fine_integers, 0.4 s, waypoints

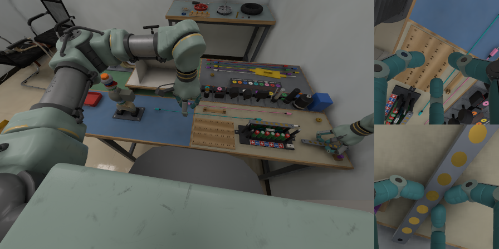R 434 -650 13, 0 0 -100, 100 -4 0, 22, tips 0 -24 132, 14 10 130, -13 10 131. L 405 55 221, 0 0 -100, 50 87 0, 33, tips 0 24 146, 21 -12 146, -22 -13 147. Base. Camera 94 6 615, 51 8 -86, 14 -99 0
43403,-64961,1339,-22665,-21726,54,2214,0,-2374,13222,1415,1028,13035,-1260,983,13091,40475,5455,22081,-8060,-30340,-33,3325,0,2413,14619,2149,-1222,14640,-2160,-1263,14674,0,0,0

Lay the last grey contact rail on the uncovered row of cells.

43264,-64752,12485,-22685,-21714,52,751,0,-1678,12829,1306,521,12941,-1092,356,12838,40385,5518,22126,-8060,-30352,-29,3316,0,2395,14600,2129,-1203,14634,-2109,-1295,14663,-1,-1,0
